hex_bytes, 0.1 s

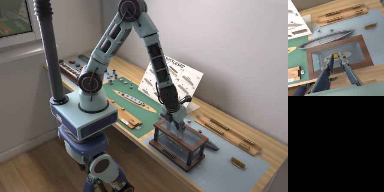R 210 779 916, 32 90 30, 69 0 -72, 19. Base. Camera 936, 2 55 84, 100 -4 0

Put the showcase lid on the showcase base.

7F480181B800800800EB8800800800
